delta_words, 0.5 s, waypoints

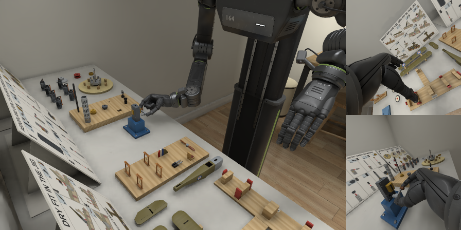R -90 512 815, -66 39 -64, -74 -17 65, 20, tips 12 15 105, 12 58 105, 5 38 54, -8 35 48, -18 35 43. L 273 308 425, 0 100 0, 73 0 68, 81, tips 13 10 103, 18 -89 104, 3 -90 105, -11 -90 102, -24 -88 86. Base. Camera 1384, 2 54 84, 100 -4 0

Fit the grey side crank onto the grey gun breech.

R left 3 down 4 near 6 tipnear 7 cw 9 tipright 6 close 16t500508499i501491498m500500500r500499501l500500500 L right 0 tipaway 0
